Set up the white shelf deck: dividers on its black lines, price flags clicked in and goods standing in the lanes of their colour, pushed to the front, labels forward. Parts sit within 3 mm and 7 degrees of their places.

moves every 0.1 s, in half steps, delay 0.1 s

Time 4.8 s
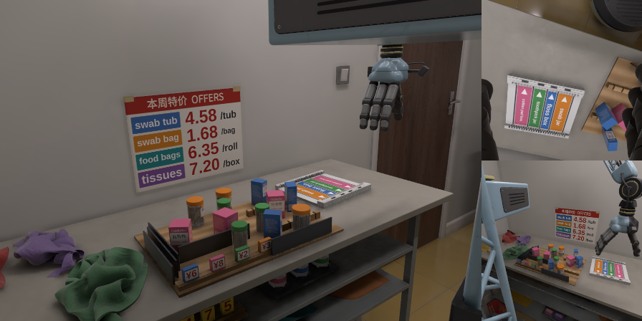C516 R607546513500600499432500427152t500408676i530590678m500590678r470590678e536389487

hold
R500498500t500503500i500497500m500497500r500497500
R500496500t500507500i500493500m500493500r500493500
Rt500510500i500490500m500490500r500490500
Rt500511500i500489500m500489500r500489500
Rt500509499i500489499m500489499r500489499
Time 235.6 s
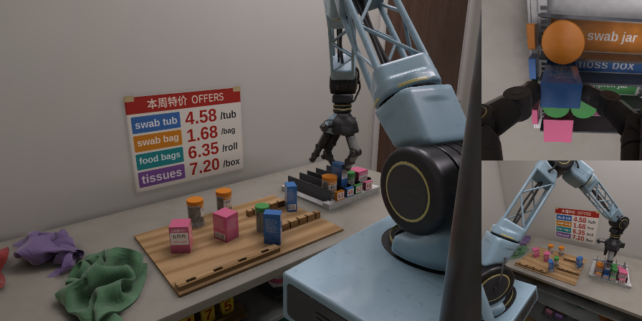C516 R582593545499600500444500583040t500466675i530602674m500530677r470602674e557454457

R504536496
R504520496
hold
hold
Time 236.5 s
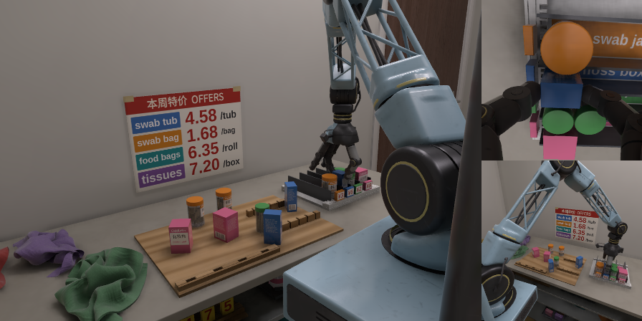C516 R582598544499600500444500583043t500465676i530603673m500531678r470603674e557455459

Rt500499500m500501500r500499501
Rt500497500i500504498m500504500r500503498
R500496498500500502500t500495500m500505500r500504498
R498476496500498502500t500496500
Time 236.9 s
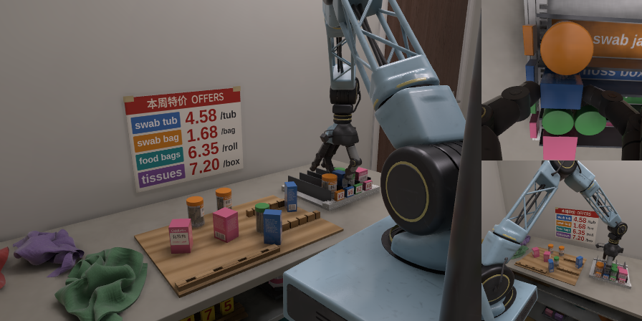C516 R582598544499600500444500583047t500463676i530603673m500534678r470602674e557455459

R489452491500492500500t500498500i500511493r500508495e493476471
R460442468500470500500i500512491r500509494e488460449
R431446443500448500500i500514489r500509494
R415462427500432498500i500511491r500513490
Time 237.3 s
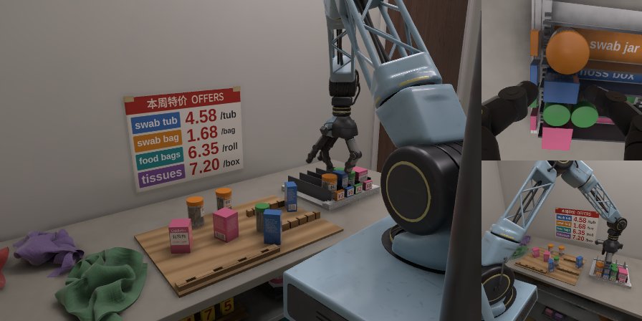C516 R576589540498600500432499573053t500461676i530614666m500537678r470611669e556447449

R407478422500426498500i500508493
R402492421498424500500r500509493
R404498420498424500500i500503498r500505495
R404502420498424500500r500504496
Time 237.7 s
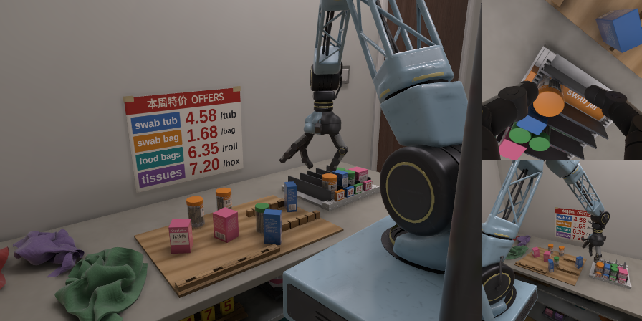C516 R557585523499600500404499527053t500461676i530623658m500537678r470621660e556439435

R402502421498424500500r500504496
R402502419498424502500r500503497
R404502420498424502500
R404504420498424502500r500503497
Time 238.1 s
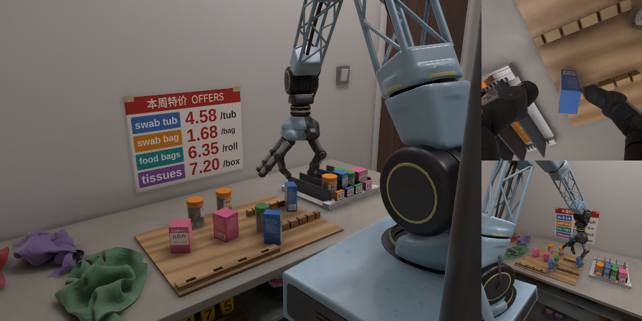C516 R537585506499600499404499471053t500461676i530625657m500537678r470620661e555434425

R405506422498426502500r500503497
R413510425498430502500r500503497
R422512432498438502500r500503497e484498482
R440514451498454502500r500503497
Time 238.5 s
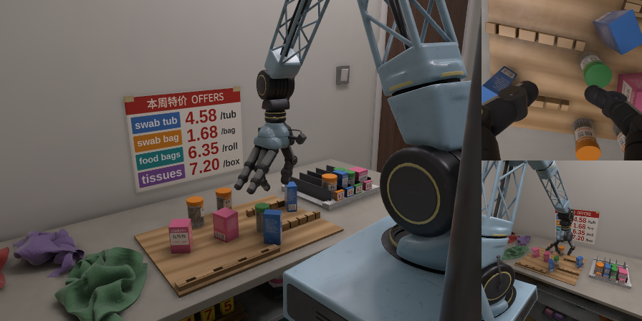C516 R517587490500600498433498426053t500461676i530625657m500537678r470617663e553433420

R462516470500472502500
R484512488500488502500r500505496
hold
hold
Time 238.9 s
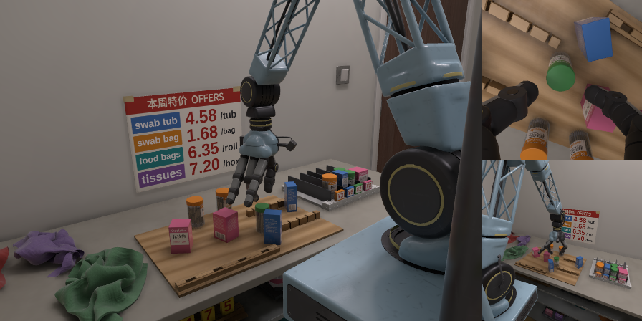C516 R510589484499600498448498415053t500461676i530625657m500537678r470617664e551433420

Rr500505496
R500504502r500504496
R500526502
R500550502498500500500r500504496
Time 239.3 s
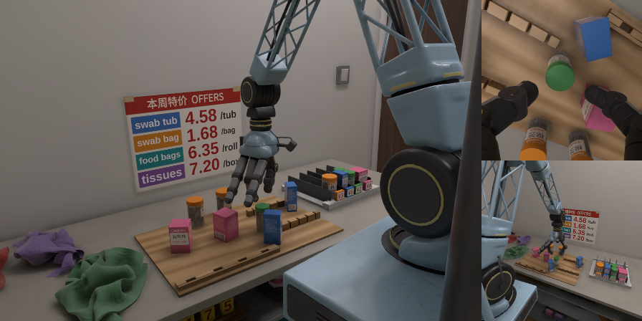C516 R510590484499600498448497415053t500461676i530625657m500537678r470621660e550434422

R500556502r500503497
R500544502
R502524500
Rr500503497
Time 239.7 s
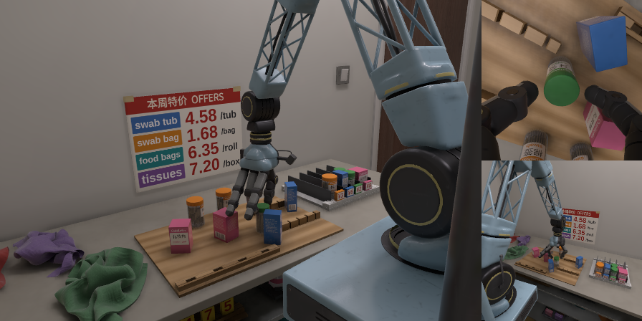C516 R510600484499600497448496415053t500461676i530625657m500537678r470620661e547438429

hold
Rr500503497
Rt500501500m500499500r500506495
R500500498t500505500m500496500
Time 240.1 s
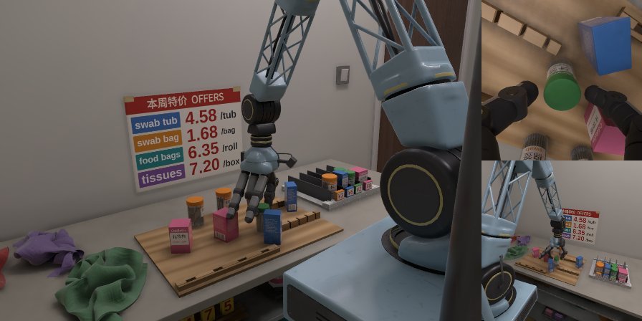C516 R511601485499600497448497415053t500461676i530625657m500537678r470618662e547438429

R500500496t500508500m500492500
Rt500503500m500498500
Rt500503500i500499501m500495500r500500499
Ri500500499m500500501r500501499
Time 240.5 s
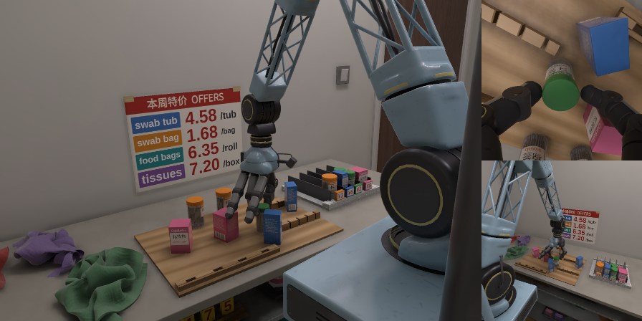C516 R510601484499600497448497415043t500466676i530625657m500532678r470624658e547438429

Rt500504500i500500499m500496500
Rt500504500i500501499m500496500
Rt500504500
Rt500502500i500499501m500496499r500502498
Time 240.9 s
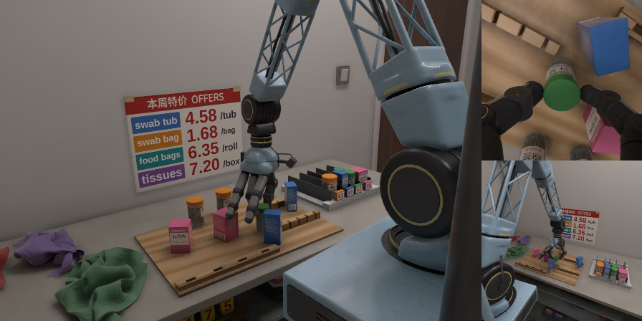C516 R511601484499600497448497415039t500468676i530625656m500530678r470623659e547438429

R500494500t500505498i500493506m500491497r500498501
R502474500t500508498i500493506m500486496r500494505
R505446506i500492506r500492507
R519418522500504500500t500508498i500492506r500493505
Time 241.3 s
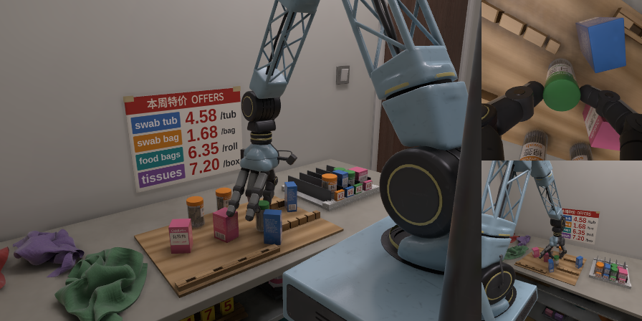C516 R511595484499600497448497415037t500468676i530619662m500529678r470615665e550436425

R535402544500510500500t500509498i500492506r500494504
R556412570500516500500i500492505r500495503
R573436588500520500500i500492505r500493504
R580462602500524500500i500492505r500493504
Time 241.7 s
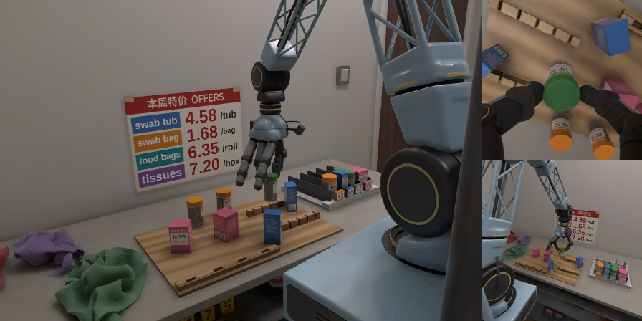C516 R522578498498600497439497421037t500469676i530609669m500529678r470608670e557432420

R585476605500526498500i500492505r500493504
R586488605500526498500i500492505r500493504e504522554
R587496607500524500500i500491504
R585500607502524500500
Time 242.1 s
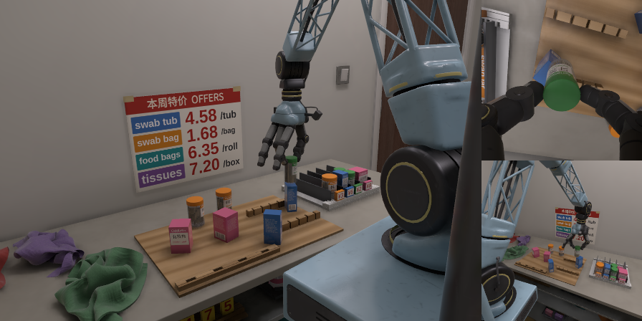C516 R539574520498600497426496433037t500469676i530600674m500529678r470600674e560436431

R587500607502524498500
R584498605502524500500i500498501r500498500
R585500605502524500500
R587500605502526500500
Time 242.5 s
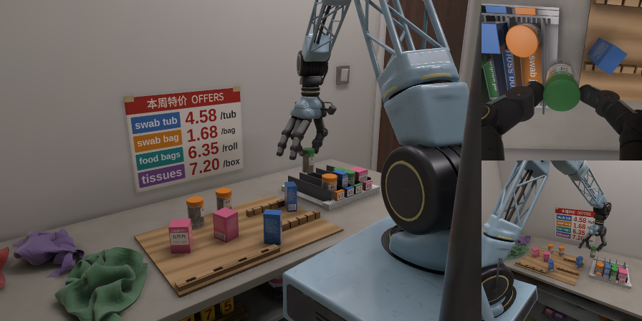C516 R558574543497600497415496448037t500469676i530595676m500529678r470597675e564445446

R584502603502524500500r500497501
R580504598502522500500e516552571
R572508586502520500500
R552512565502516500500
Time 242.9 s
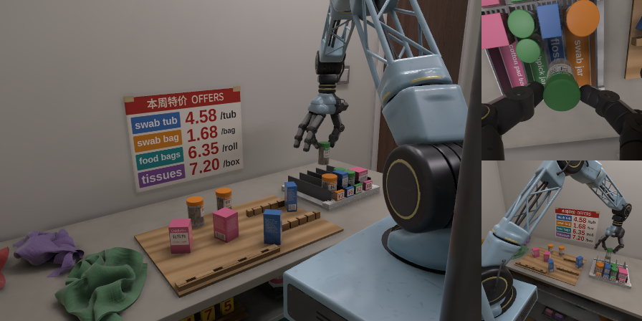C516 R574575564497600498407496463037t500469676i530595676m500529678r470595676e568456461

R533514541502510500500
R514508519
R503502506502502498500
hold
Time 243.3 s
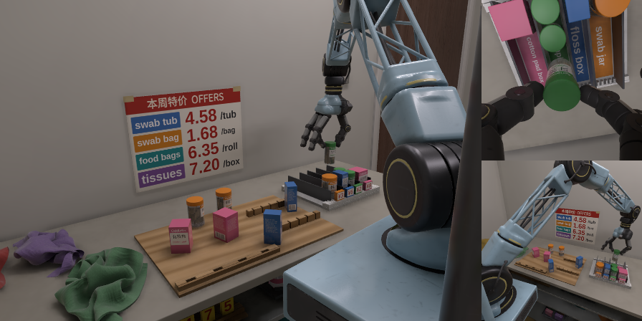C516 R579577569497600498405496468037t500469676i530595676m500529678r470595676e570460466

hold
hold
hold
R500520500
R502540500
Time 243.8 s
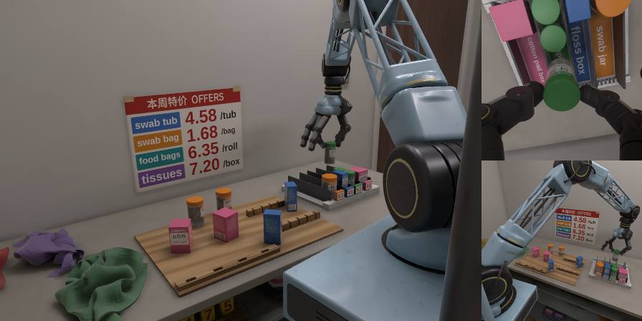C516 R579577569497600498405497468037t500469676i530595676m500529678r470595676e569460466

R502548498
R502538498
R500520498
R500508500
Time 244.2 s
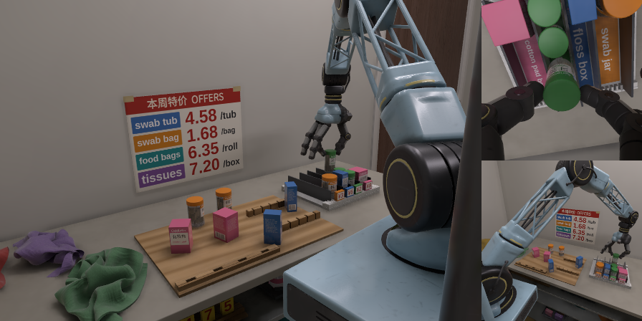C516 R579586569497600498405497468037t500469676i530595676m500529678r470595676e570463469

hold
hold
R500502498
R500508498
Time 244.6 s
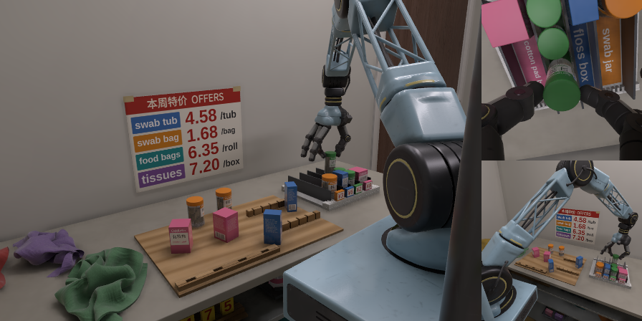C516 R579587569497600498405497468037t500469676i530595676m500529678r470595676e570463469

R500514498
R500522500
R500538500
R500550500
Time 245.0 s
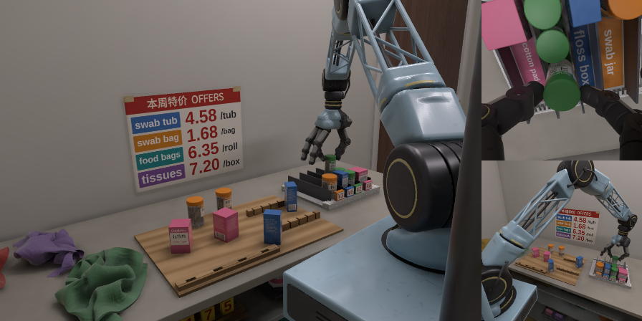C516 R579592569497600498405497468037t500469676i530595676m500529678r470595676e570465470

R502548498
R502538496
R502520496
hold
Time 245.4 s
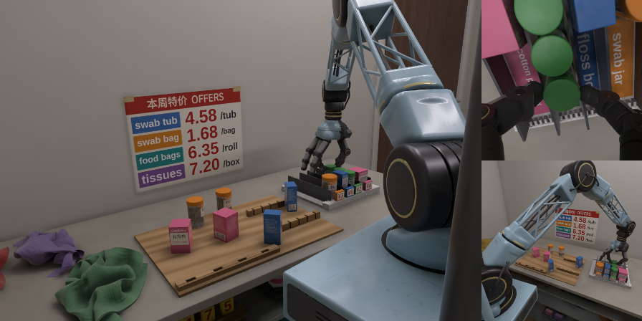C516 R579600568497600498405497468037t500469676i530595676m500529678r470595676e570468473

hold
Rt500504499m500494499
R502500502t500501500m500499500
Rt500499500m500501500
hold
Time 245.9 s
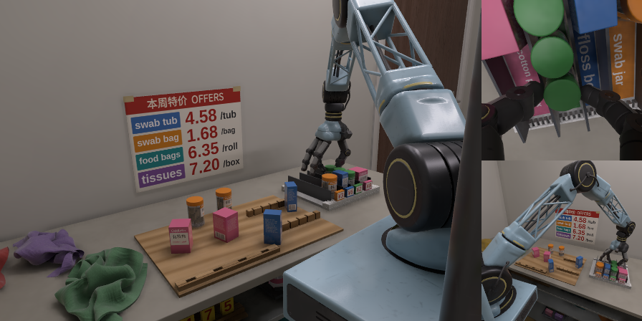C516 R580600568497600498405497468039t500468676i530595676m500531678r470595676e570468473

Rt500498500m500500499
Rt500498500m500501500
Rt500494500i500502499m500504500r500502499
R500496498t500491500i500515492m500509500r500514492
R500476498t500490500i500517491m500510500r500520489
R493452495500504498500i500517490m500507500r500518490
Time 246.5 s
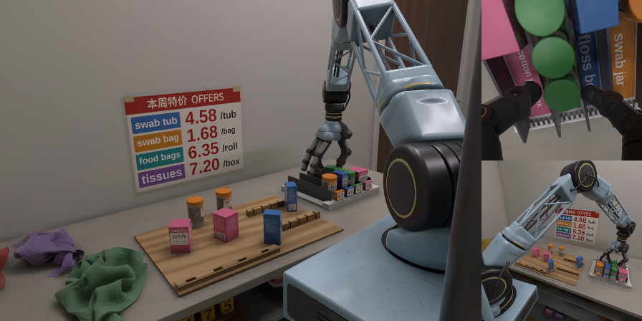C516 R580600568497600498405497468051t500462676i530602673m500536678r470601673e570467472

R471434473500522498500i500515490r500513491e467458459
R443434446500542498500i500513490r500512491e447444442
R421450427500558498500i500510492r500510492e436442431
R412472417498568498500i500506495e432450431
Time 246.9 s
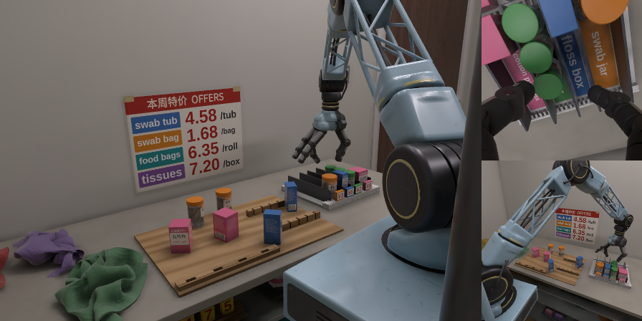C516 R572587561498600499401498488061t500457676i530620661m500541678r470620661e561456461

R408488414498572498500e432458433
R408494414498572498500e434462433
R410498414498570500500e436468435
R412502417498568500500
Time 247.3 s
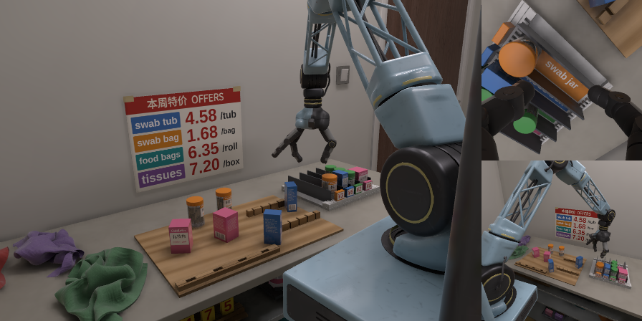C516 R553584543499600500408499540061t500456676i530624657m500541678r470624657e547448446

R414502419498568500500
R416502419500566498500
R416500421500564498500
R419502423498562500500
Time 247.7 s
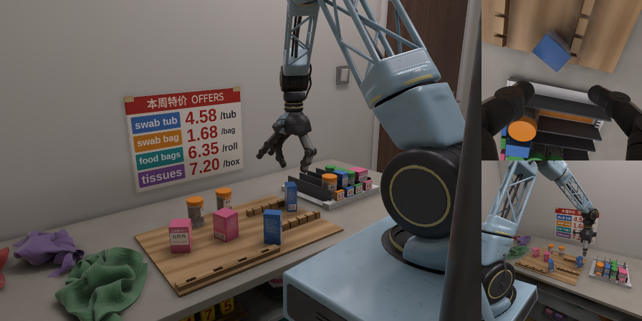C516 R535585525500600501439500579061t500456676i530624657m500541678r470624657e536443432

R421502427500562500500
R423502426500560500500
R421500427500560500500e455492439
R423500428500558500500e457496441
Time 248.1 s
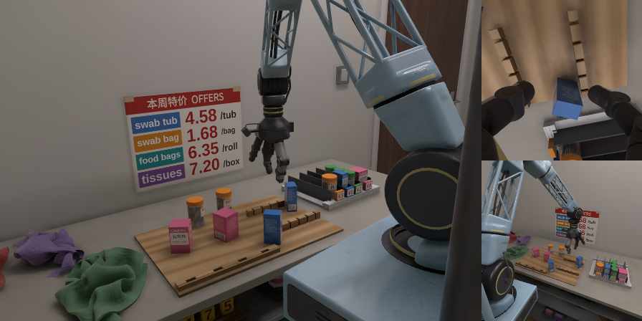C516 R518585509501600501480499598061t500456676i530624657m500541678r470624657e527440419

R426502430500558500500e461498442
R426504430500558500500e463500442
R425504428500558500500e461502442
R423508426500558500500e461504440
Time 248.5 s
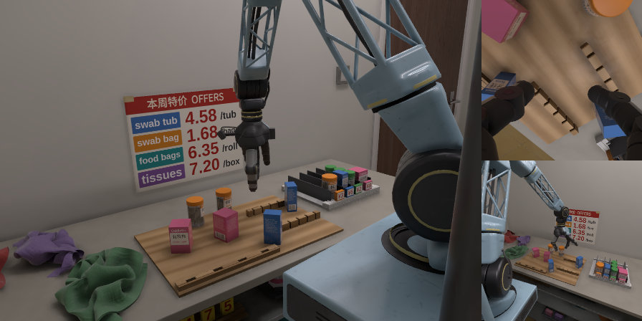C516 R502585494502600501524498597061t500456676i530624657m500541678r470624657e519440406

R423510428500558500500e459508440
R430514434500556502500e459512444
R448518450500542502500e465512462
R468520469500524500500e476512481
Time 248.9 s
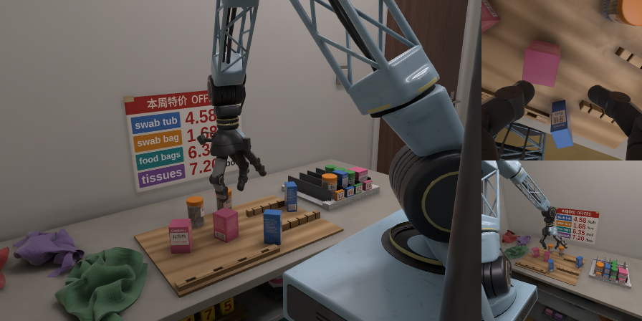C516 R487588480502600502561497579061t500456676i530624657m500541678r470624657e511442395

R486512487500510500500e487506495
Re498502500
hold
hold
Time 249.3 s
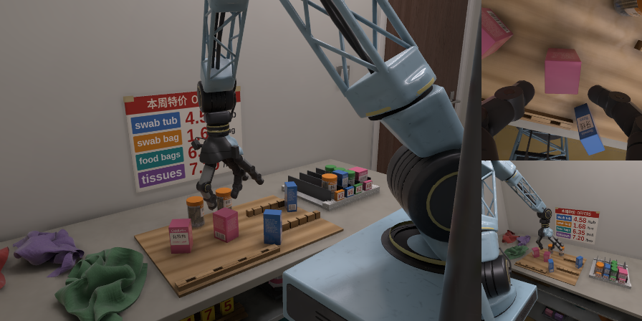C516 R484590477502600502567497575061t500456676i530624657m500541678r470624657e509443394

R500528502
R500552502498500500500
R500558502
R500544500
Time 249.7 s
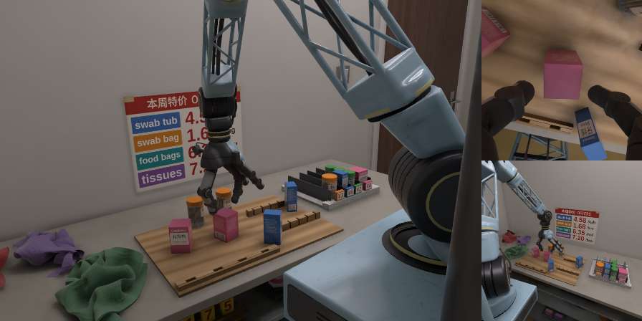C516 R484597477503600501566498575061t500456676i530624657m500541678r470624657e505447398

R502524498
R500508500
hold
hold
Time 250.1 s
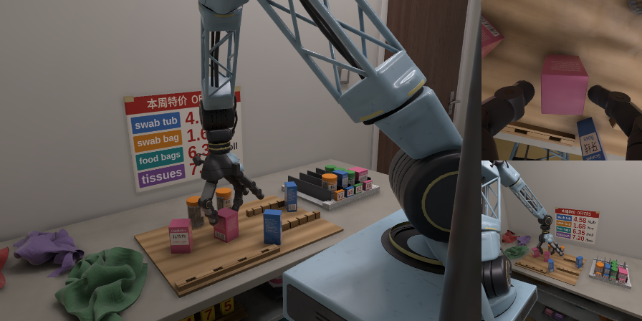C516 R484601477502600501566498575061t500456676i530624657m500541678r470624657e503448400

Rt500503500m500497500
Rt500507500m500493500
Rt500510500m500490500
Rt500503500m500497500
Rt500506499i500495504m500492499r500495504
Rt500508498i500493506m500488497r500493506
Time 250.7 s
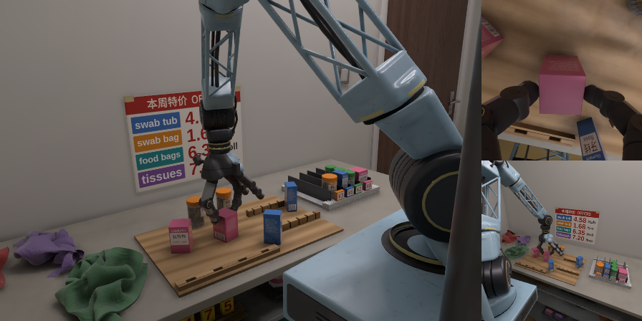C516 R484601477502600501566498575049t500463676i530624657m500535678r470624657e503448400

R500486500t500509498i500493506m500487497r500492506
R502462502t500510498i500492506m500487497r500492506
R511432509500504500500i500492506r500492506
R527408523498512498500i500492506r500492505
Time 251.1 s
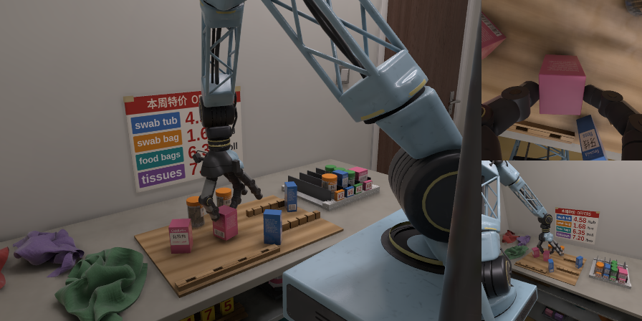C516 R485596477502600501567498574044t500465675i530615665m500532678r470615664e507445397

R547404545496522496500i500492505r500492505
R568420567496534496500i500492505r500492505e519490512
R584444579493542495500i500493504r500492505e498508532
R592466586493544493500i500492504r500492505e484522552
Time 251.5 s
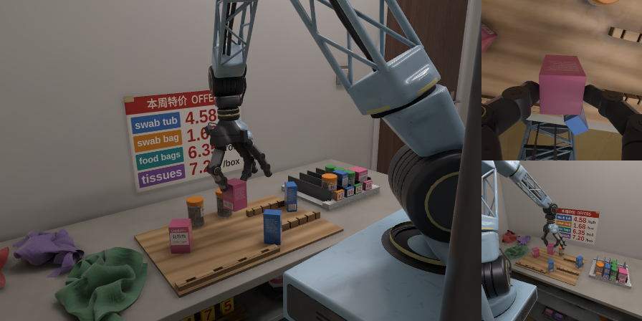C516 R496578488503600498580498560044t500465676i530606671m500532678r470606671e513442399

R595480592495546493500r500491504e477530565
R597492592495546493500i500494503e472538576
R597498592495546491500i500494503r500495502
R597500592495546491500
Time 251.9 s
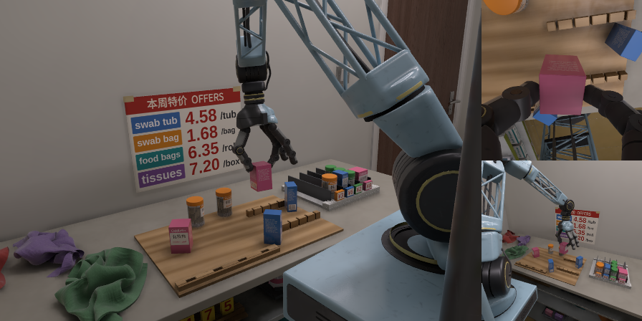C516 R516574506507599492595496530044t500465676i530599675m500532678r470596675e508449414

R597500590497546490500
R597500590499546488500
R595500590499546488500
R595500590499546488500e501568600
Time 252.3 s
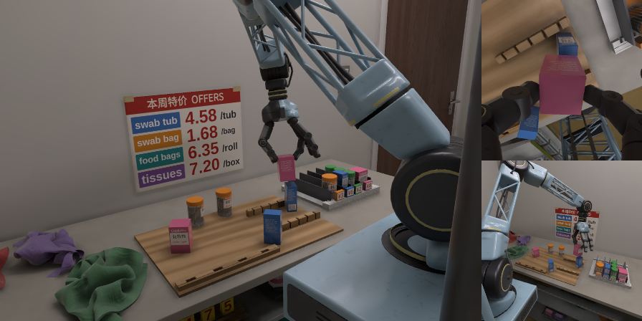C516 R536574526511598486599488496044t500465676i530595676m500532678r470595676e506461435

R597500590499546488500e510572602
R595502590498544486500e520574602
R597502590498544486500e534574603
R597502590500544486500e544576602
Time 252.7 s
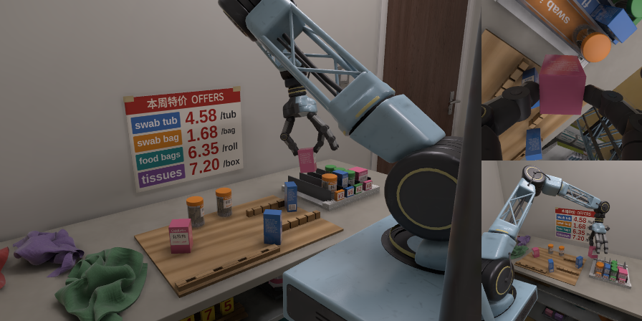C516 R557574545514597479591479464044t500465676i530595676m500532678r470595676e510477458

R597502588500544486500e556578598
R595502588502544484500
R592504586502542484500
R586506579502540486500
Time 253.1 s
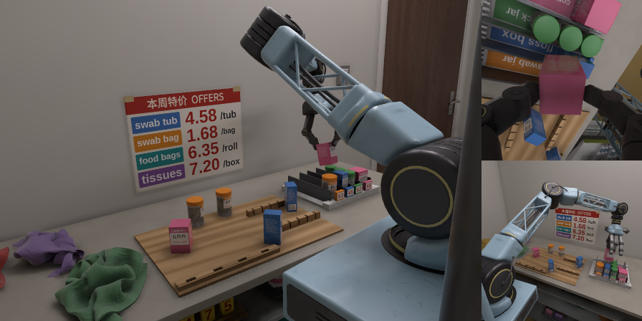C516 R577574564518595474571469437044t500465676i530595676m500532678r470595676e524494478

R570512564501532488500
R547514543501522492500
R525512523502512496500
R509504509
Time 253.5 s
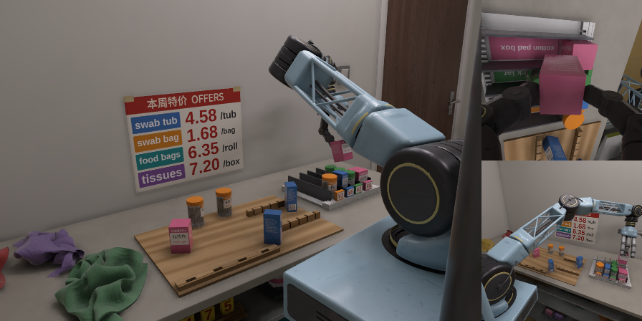C516 R590577576519593469553464423044t500465676i530595676m500532678r470595676e538505489

hold
hold
hold
R502518498502500500500
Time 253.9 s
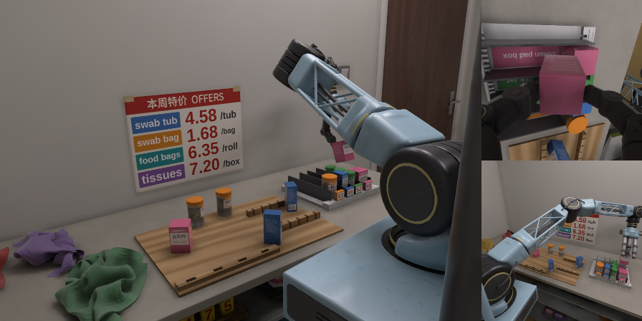C516 R591577577519593470553464423044t500465676i530595676m500532678r470595676e538505489

R502536498
R502542498502500500500e484518500
R502534498
R502520498
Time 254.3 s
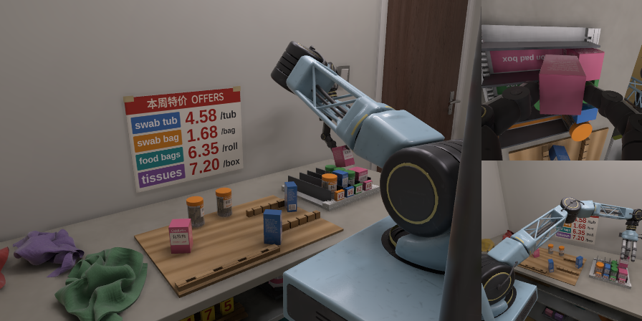C516 R591584576519594471552465422044t500465676i530595676m500532678r470595676e536508489

hold
hold
hold
R498504498
R500508498
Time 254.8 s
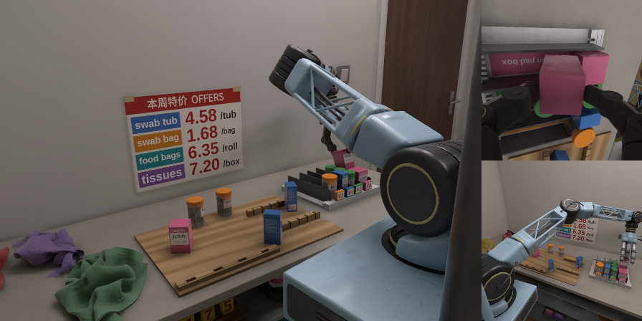C516 R591586576519594471552465422044t500465676i530595676m500532678r470595676e536509489

R500516500
R500524500
R500538500
R500548500
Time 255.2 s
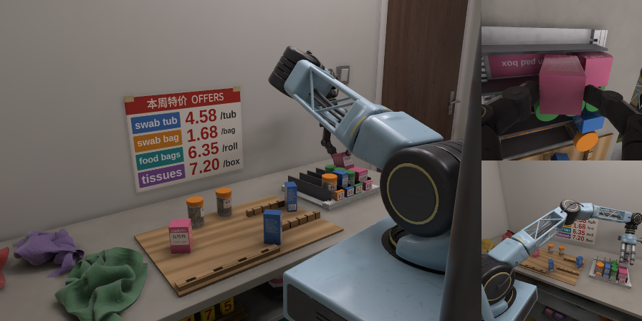C516 R591590576519594471552465422044t500465676i530595676m500532678r470595676e535511490

R502548498
R504538496
R502520496
hold
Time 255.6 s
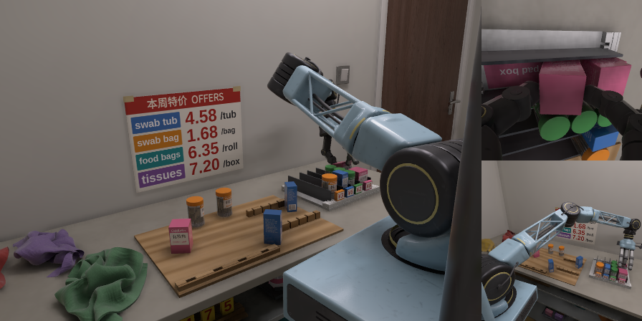C516 R592599575519594471552465422044t500465676i530595676m500532678r470595676e534514491

hold
R502500500t500506499m500490498
Rt500502500m500497500
Rt500499500m500501500
hold
